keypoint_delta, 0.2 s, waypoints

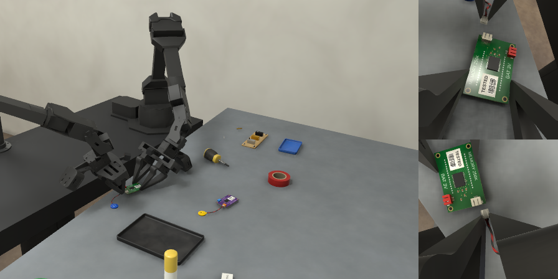R -201 637 1026, 28 93 24, 65 0 -76, 5. L -158 650 1085, -53 71 -47, -66 0 75, 34. Camera 661, 2 42 91, 100 -5 0

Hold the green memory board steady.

R498502505502503491496502498 L500500500503500497497500504
